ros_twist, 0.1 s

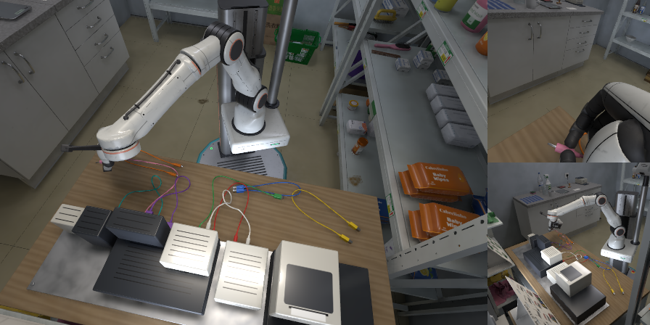R 301 -585 96, 3 -39 -92, -100 -5 -1, 0, tips 25 53 154, 26 78 156, 9 64 89, -14 60 80, -31 59 73. Base. Camera 866 -269 810, -54 18 -82, 23 97 5

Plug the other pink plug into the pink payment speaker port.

twist: {linear: {x: 0.010, y: 0.052, z: 0.186}, angular: {x: -0.03, y: 0.03, z: 0.68}}
gripper: {position: 0.001}
thumb: {thumb_x: 0.001, thumb_y: 0.026, thumb_z: -0.015}
index: {index_x: 0.005, index_y: -0.025, index_z: -0.015}
middle: {middle_x: 0.000, middle_y: 0.000, middle_z: 0.000}
ring: {ring_x: 0.000, ring_y: 0.000, ring_z: 0.000}
little: {little_x: 0.000, little_y: 0.000, little_z: 0.000}
cmd_vel: {linear: {x: 0.000, y: 0.000}, angular: {z: 0.00}}
